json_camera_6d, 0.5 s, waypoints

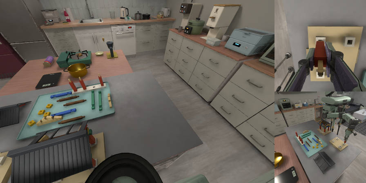R -680 314 255, 0 72 70, -29 -67 68, 19. Base. Camera 1330, 0 -72 -70
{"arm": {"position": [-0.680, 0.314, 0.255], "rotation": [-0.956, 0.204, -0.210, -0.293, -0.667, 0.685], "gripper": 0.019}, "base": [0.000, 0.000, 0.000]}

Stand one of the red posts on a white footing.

{"arm": {"position": [-0.680, 0.320, 0.263], "rotation": [-0.956, 0.206, -0.208, -0.293, -0.673, 0.679], "gripper": 0.011}, "base": [0.000, 0.000, 0.000]}
